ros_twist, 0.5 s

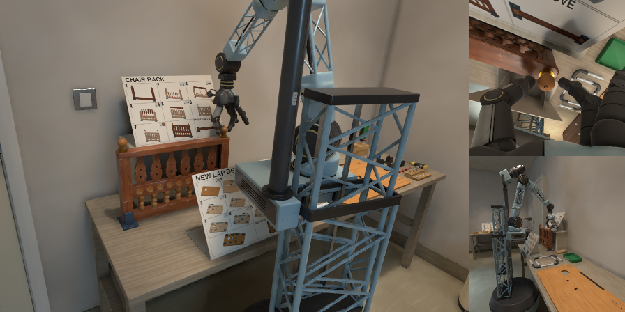R 516 140 1090, -1 1 -100, 48 -88 -1, 45, tips 0 -35 176, 30 123 159, 0 33 178, -30 125 157. Base. Camera -726 640 1469, 85 -38 -35, -39 -92 6

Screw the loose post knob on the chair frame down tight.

twist: {linear: {x: -0.003, y: -0.001, z: -0.003}, angular: {x: 0.00, y: 0.00, z: -0.05}}
gripper: {position: 0.028}
thumb: {thumb_x: 0.000, thumb_y: 0.014, thumb_z: -0.001}
index: {index_x: 0.000, index_y: 0.000, index_z: 0.000}
middle: {middle_x: 0.000, middle_y: -0.022, middle_z: -0.005}
ring: {ring_x: 0.000, ring_y: -0.003, ring_z: 0.003}
cmd_vel: {linear: {x: 0.000, y: 0.000}, angular: {z: 0.000}}
